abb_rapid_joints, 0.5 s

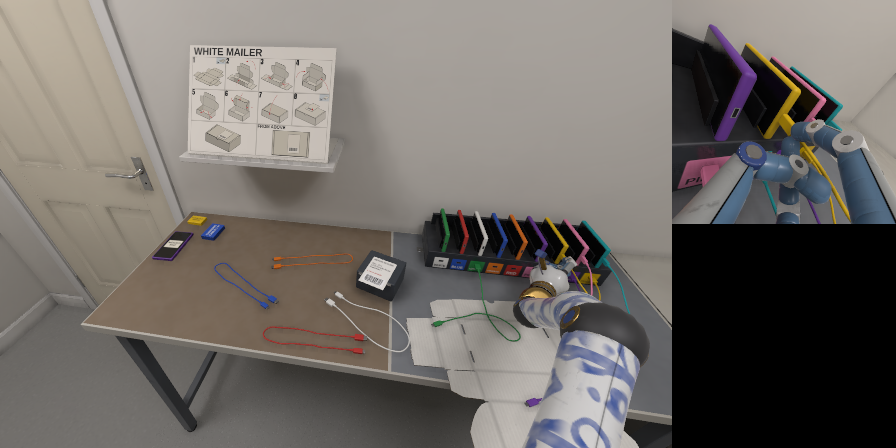R joints 33 69 14 74 9 -54 71, 769 -372 107, 82 -58 0, -58 -82 0, 21, tips 0 28 100, 10 11 146, -6 11 145. Torso joints 532. Base. Camera 23 166 721, 79 13 -59, 17 -99 0
MoveAbsJ [32.9,68.6,14.3,74.1,9.3,-54.3,70.8], vmax, fine, tool0;
g_MoveTo 20.5;
Set_thumb [0.0,28.0,99.9];
Set_index [9.6,10.8,146.0];
Set_middle [-5.8,10.9,144.7];
Set_torso [531.8];
Set_base [0.0,0.0,0.0];

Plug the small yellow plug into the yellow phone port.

MoveAbsJ [33.2,68.1,14.3,74.7,8.0,-54.2,71.5], vmax, fine, tool0;
g_MoveTo 3.6;
Set_thumb [0.0,27.1,99.7];
Set_index [6.4,8.2,143.9];
Set_middle [-4.3,8.6,142.3];
Set_base [0.3,0.0,0.0];
